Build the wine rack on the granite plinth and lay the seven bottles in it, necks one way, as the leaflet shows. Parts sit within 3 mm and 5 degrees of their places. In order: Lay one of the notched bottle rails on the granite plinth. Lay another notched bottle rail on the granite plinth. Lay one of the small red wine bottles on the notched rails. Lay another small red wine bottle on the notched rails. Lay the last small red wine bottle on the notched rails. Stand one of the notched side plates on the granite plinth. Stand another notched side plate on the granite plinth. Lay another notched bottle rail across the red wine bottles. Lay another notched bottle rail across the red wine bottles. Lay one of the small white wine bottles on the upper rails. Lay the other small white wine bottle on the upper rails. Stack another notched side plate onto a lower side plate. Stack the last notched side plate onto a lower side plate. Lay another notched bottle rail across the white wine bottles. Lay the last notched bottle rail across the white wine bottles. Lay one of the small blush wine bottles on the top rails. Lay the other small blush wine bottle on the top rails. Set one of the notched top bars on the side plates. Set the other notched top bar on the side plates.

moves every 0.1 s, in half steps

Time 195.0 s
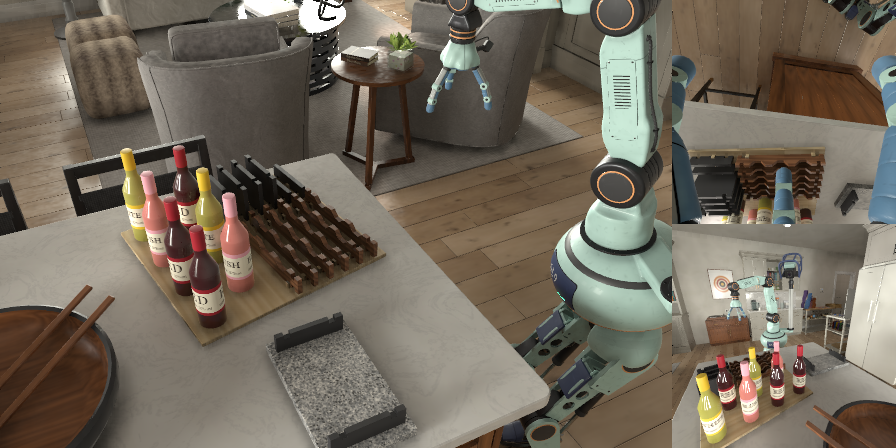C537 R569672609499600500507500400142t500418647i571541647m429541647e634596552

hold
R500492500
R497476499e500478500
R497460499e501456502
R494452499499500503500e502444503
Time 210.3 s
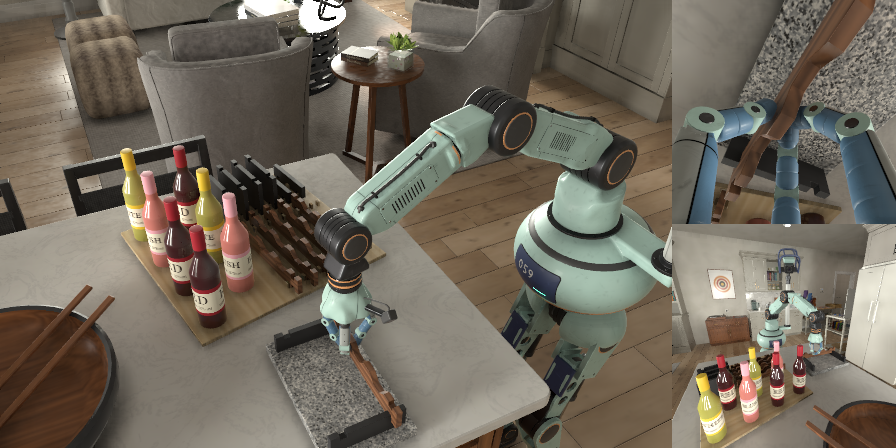C537 R501722452503600498410502457005t500485645i505507642m495507643e568630500

R500510500
R500510500
R500500500
hold
hold
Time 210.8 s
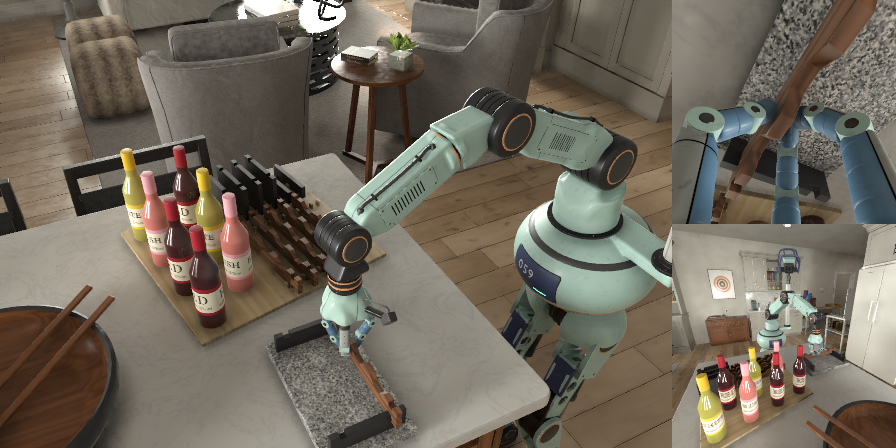C537 R501723452503600497410502457005t500485645i505507642m495507643e568631500

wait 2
Rt500525485i477483480m523483479
Rt500511495i489492493m511492493
Rt500499500i501500500m499500500
Rt500497500i502501500m498501500
Rt500496500i503502500m497502500
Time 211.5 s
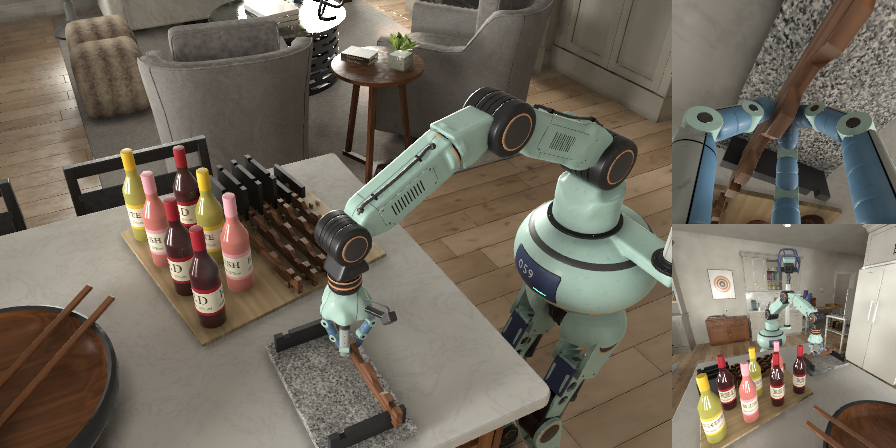C537 R501722452503600497410502457010t500483646i507508643m493508643e568631500

hold
hold
Rt500501500
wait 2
R500476500t500498500i506502501m493502501
R501452504t500496500i509502502m491503502
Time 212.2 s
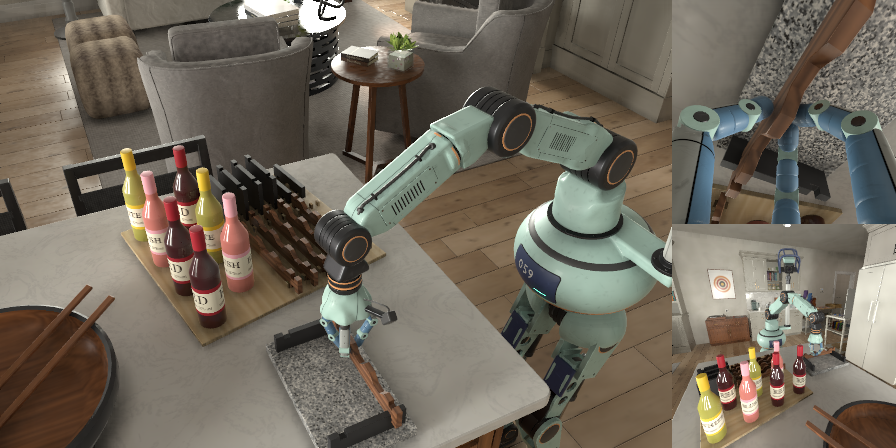C537 R501721452503600497410502457015t500481646i510510643m491510643e568630500

R507440527t500496501i509502503m490502503
R513444554500498500500t500497501i507502503
R517458581501496502500i504501502m496501502
R519478598503494501500
R519490606502494499500i502500500m498500500
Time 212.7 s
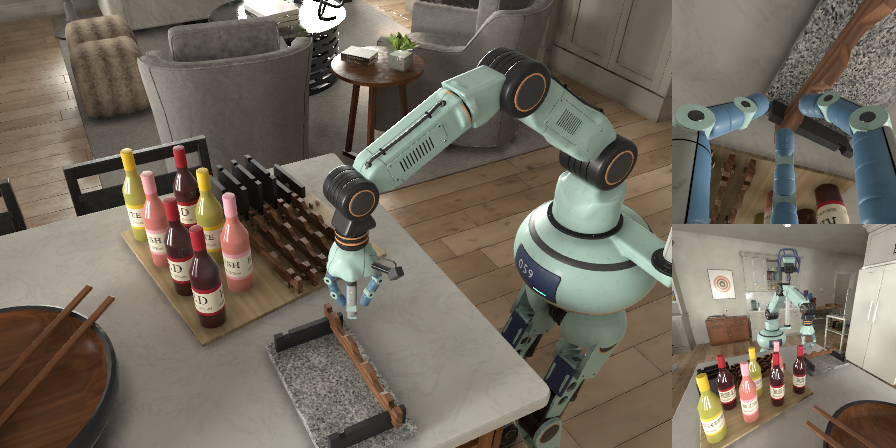C537 R504709469502600498411501455030t500477647i519512646m481512647e574615510

R518494607502494499500i501500500
R514496609m499500500
R507496609503496501500
R492494608503496501500
R477494604500496500500
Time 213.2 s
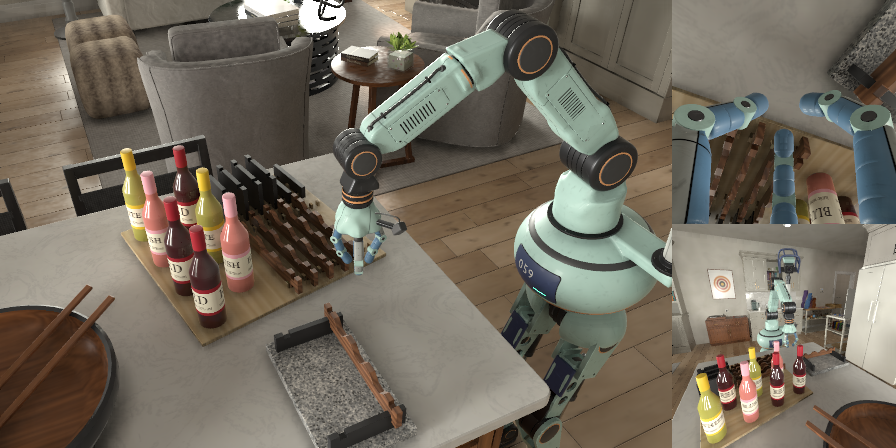C537 R507707495501600498413500451031t500477647i520512646m479512647e579605524

R467500603500496500500
R463504601503496501500
R460508600503496501500
R458510602503494501500
R458510602501494502500
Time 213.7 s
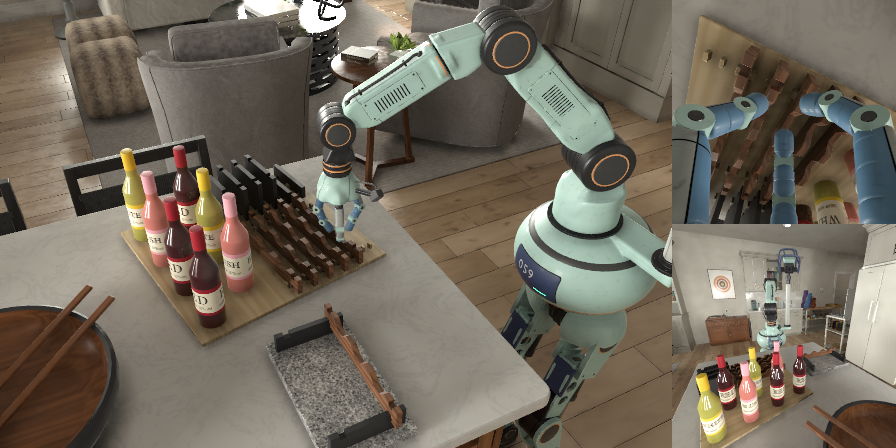C537 R497708523501600499415500448031t500477647i520512646m479512647e573608536

R460512600501496502500
R462512599503496501500
R460512598503494501500
R461512592501494502500
R466514584501496502500
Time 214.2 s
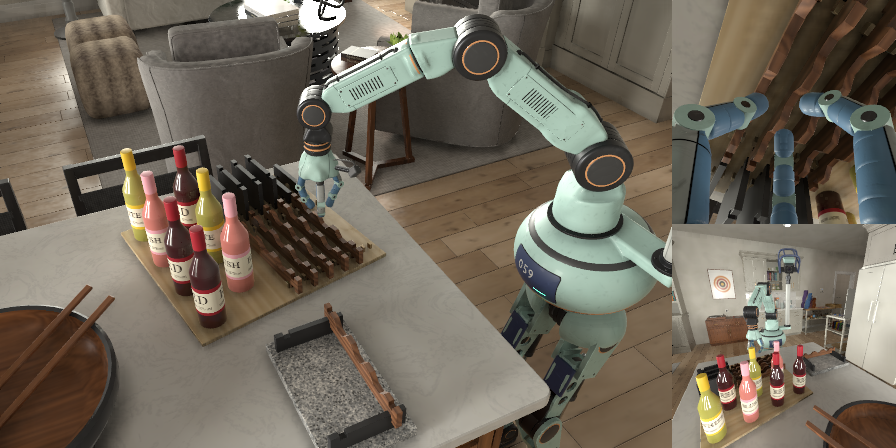C537 R486711550501600499418501443031t500477647i520512646m479512647e565616547

R475514566501496502500
R485512545
R491506523
hold
R500500500501500502500
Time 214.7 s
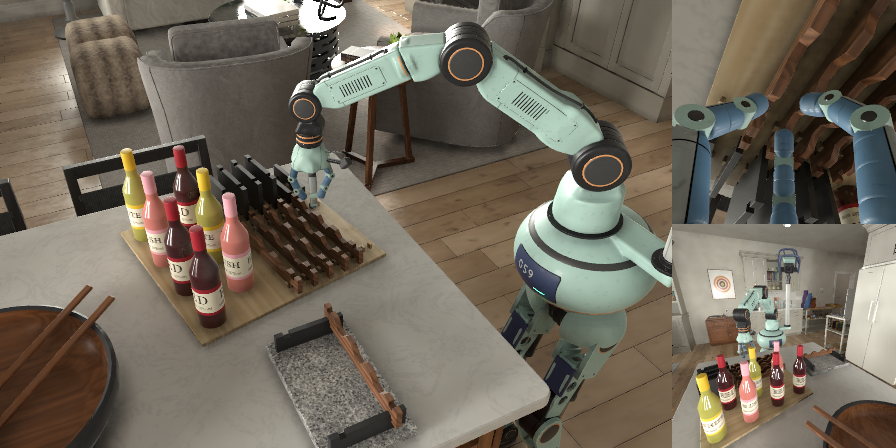C537 R481714563500600500419500441031t500477647i520512646m479512647e561621552

hold
hold
R501520497
R501544497
R501558497
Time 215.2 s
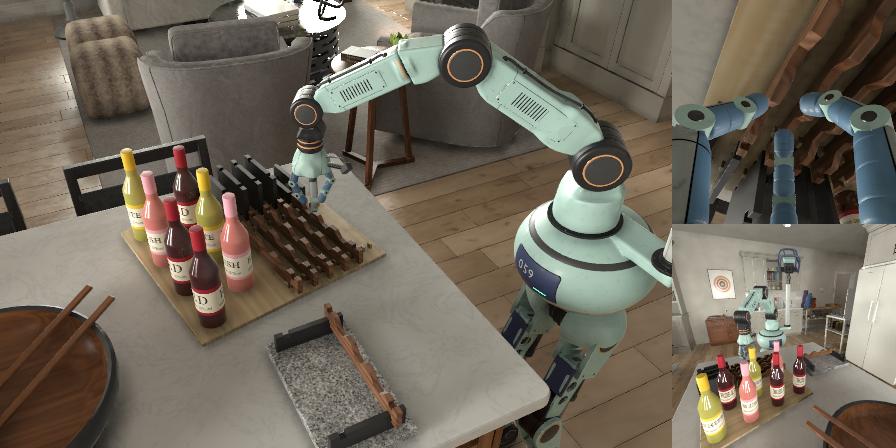C537 R481717563500600500419500441031t500477647i520512646m479512647e560622552

R502558499
R500548500
R500536500
R500520500
hold
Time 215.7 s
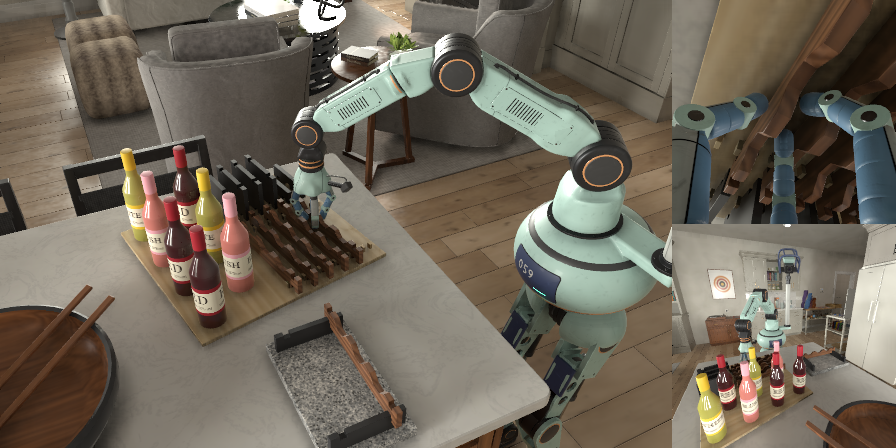C537 R481730563500600500419500441031t500477647i520512646m479512647e557627553

hold
hold
Rt500511500i490494500m510494500
Rt500504498i495497498m506497497
Rt500515493i482490491m519489490
Rt500522486i473485480m527484479
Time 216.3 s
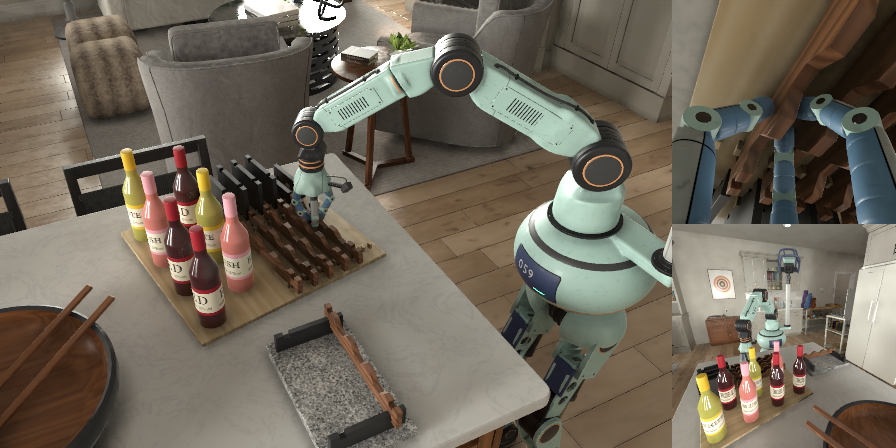C537 R481730563500600500419500441018t500482646i514508646m486508645e557626553

Rt500528482i469482473m531481473
Rt500528482i478484480m523484480
R500488500t500528482i477484478m524483478
R500464500
R502442492
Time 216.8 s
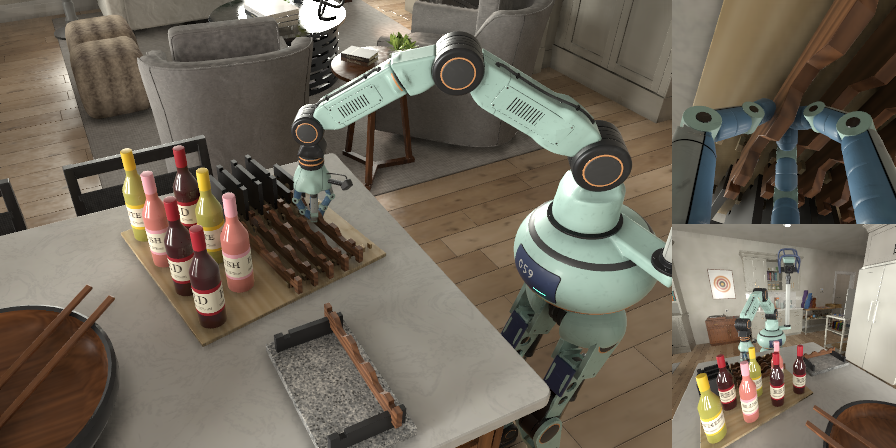C537 R481727563500600500419500441005t500484644i505506641m495506641e558625553

R504428478500502500500
R508428455
R512436429502504499500
R515446409501506497500
R518456400501506497500
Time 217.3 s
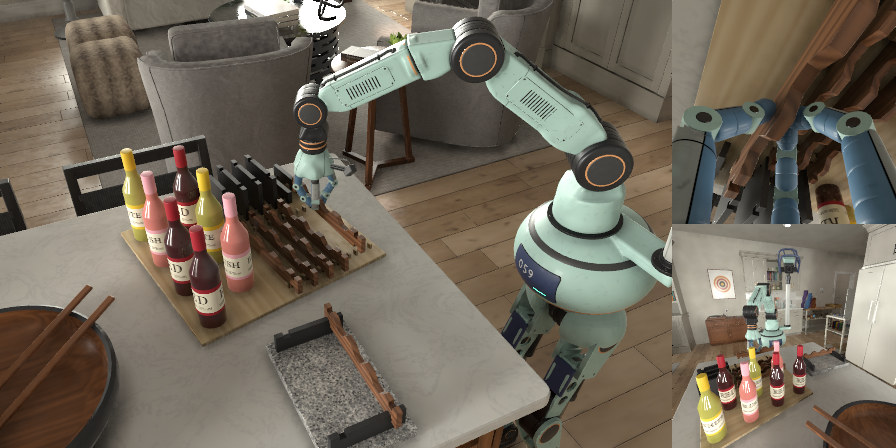C537 R483709548500600501417500444005t500484644i505506641m494506641e565615545

R519464397
R519468397499504498500
R518472395499506498500
R517474394499506498500
R517478398499506498500
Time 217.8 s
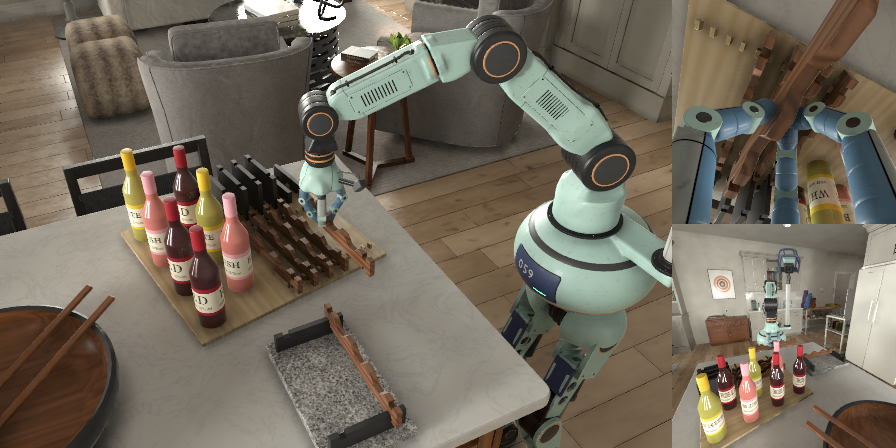C537 R489700520501600501415502448005t500484644i505506641m494506641e570611532

R516482404500506500500
R515486419500504500500
R511490439499502498500
R506492462
R503496486
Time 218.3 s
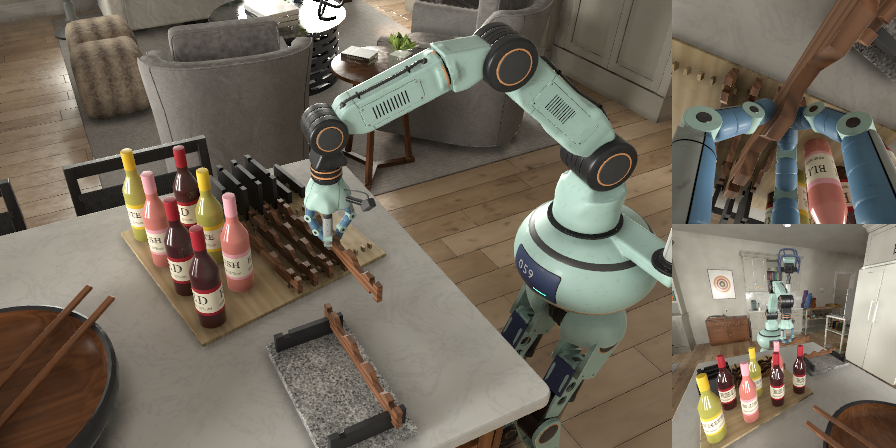C537 R492697501502600502413502450005t500484644i505506641m494506641e572611524

hold
hold
R500500500
B504502500
B515508500
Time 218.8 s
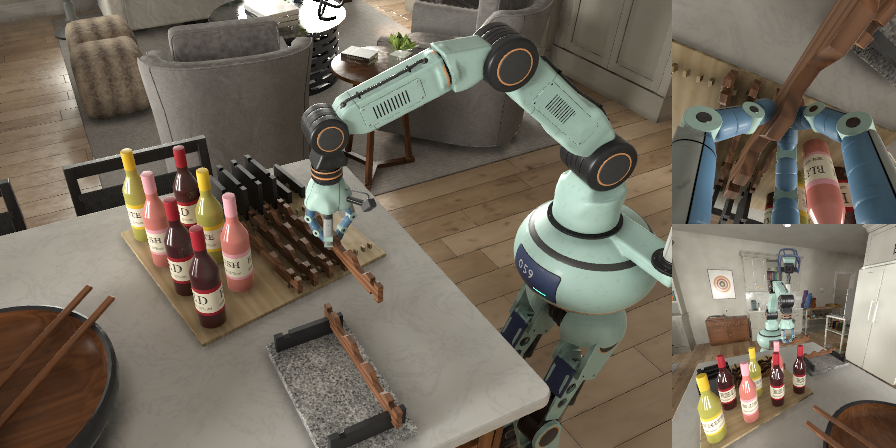C537 R493696500502600501413502450005t500484644i505506641m494506641e572611524

B527515500
B535520501
B535519501
B525513500
hold
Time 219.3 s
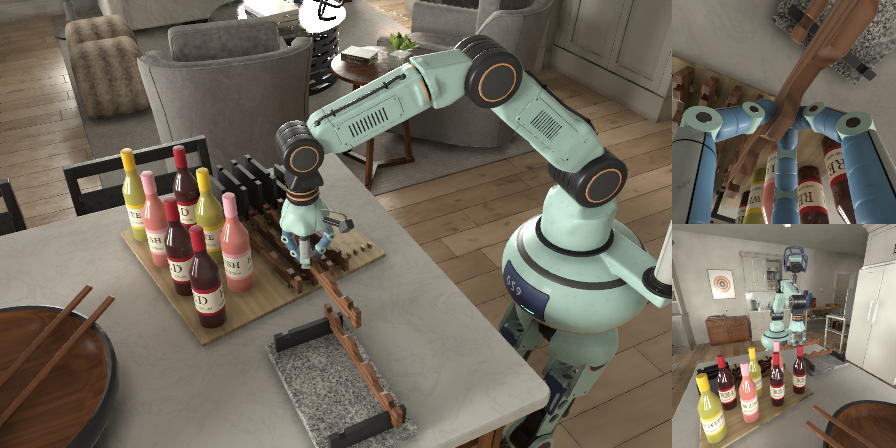C537 R482697485502600501413502450005t500484644i505506641m494506641e561611509

hold
hold
hold
hold
hold
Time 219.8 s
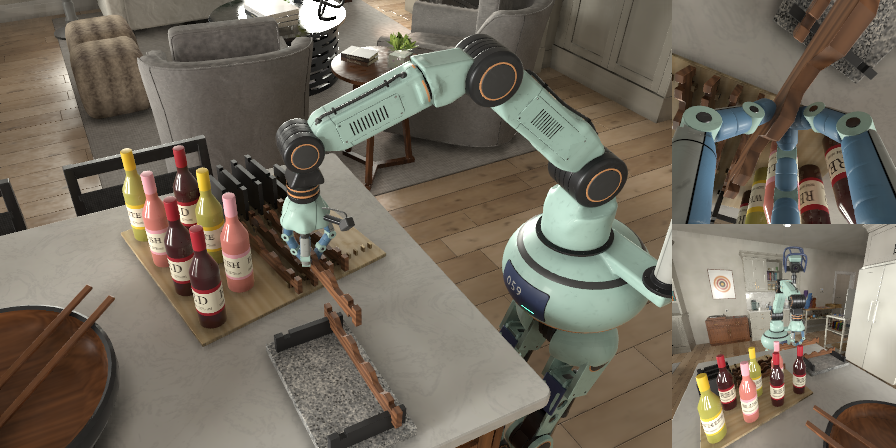C537 R482697485502600501413502450005t500484644i505506641m494506641e561611510

hold
hold
hold
hold
R506502481500504500500
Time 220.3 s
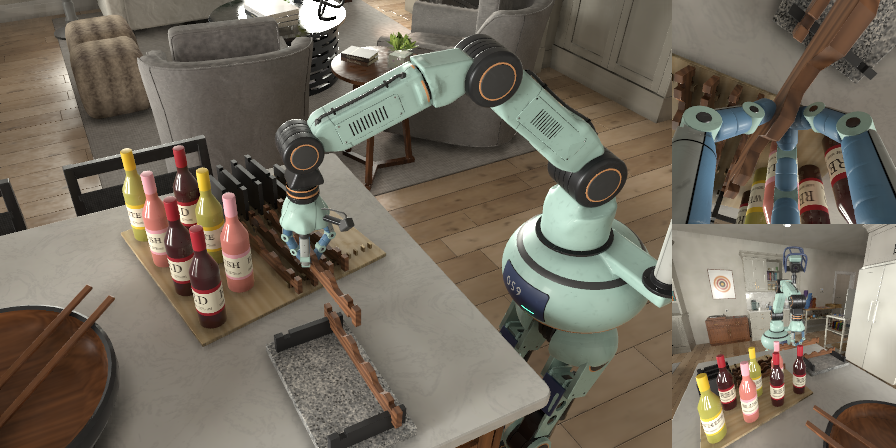C537 R482697485502600501413502450005t500484644i505506641m494506641e561611509

R512504460502506499500
R511504439502508499500
R506506423499508498500
R498508412499506498500
R491510406
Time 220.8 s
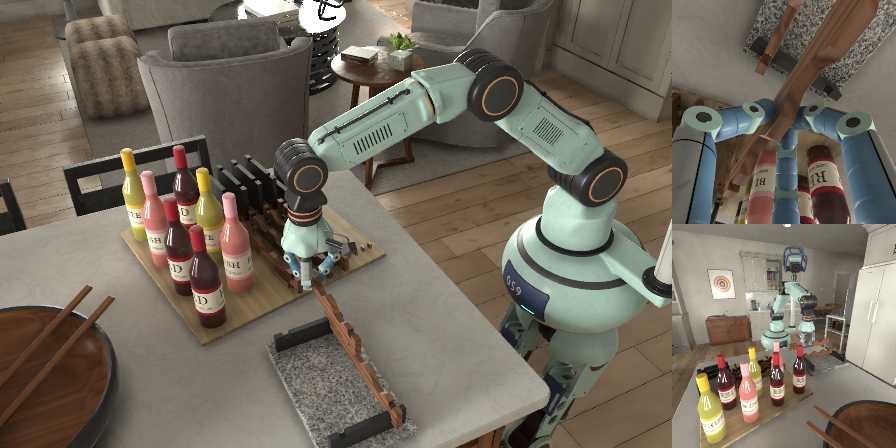C537 R484698471503600501410503456005t500484644i505506641m494506641e560616501

R486512405500502500500
R483514408
R482520418
R484524431
R489526452
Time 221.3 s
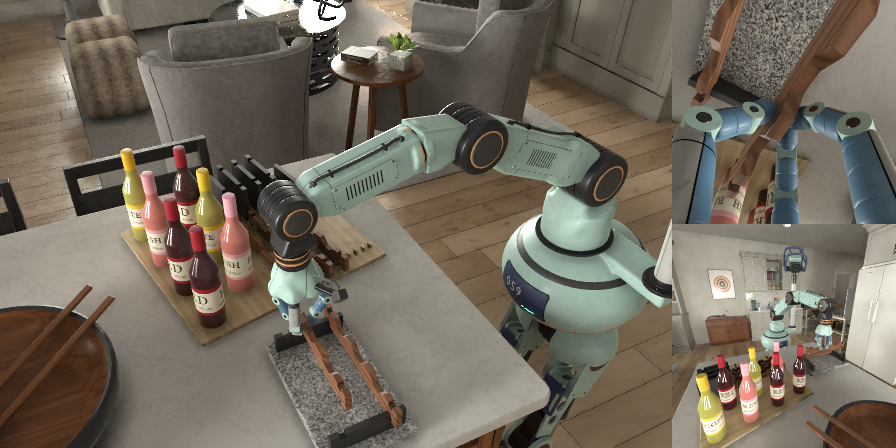C537 R480703445504600502410504457005t500484644i505507641m494506641e553635488

R493526473
R498516489
hold
hold
R500514500495498503500
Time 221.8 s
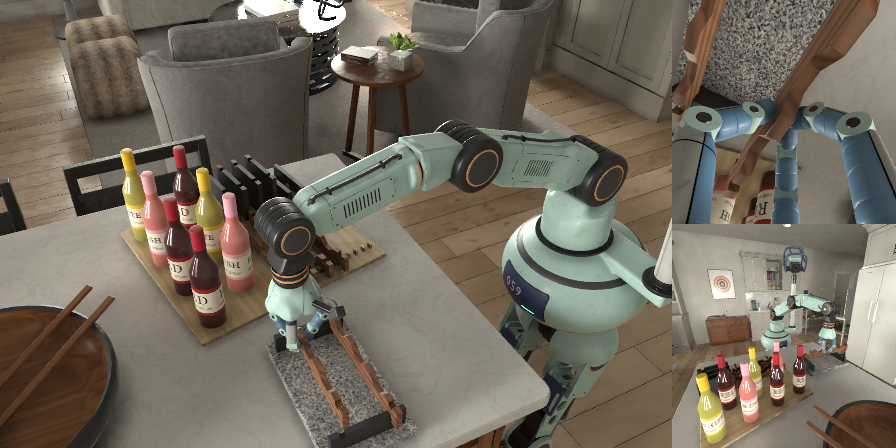C537 R480706441503600502410504457005t500484644i505507641m494506641e552640486

R501528502493498505500
R502536503493498505500
R501536502
R501532502
R500526500498500501500
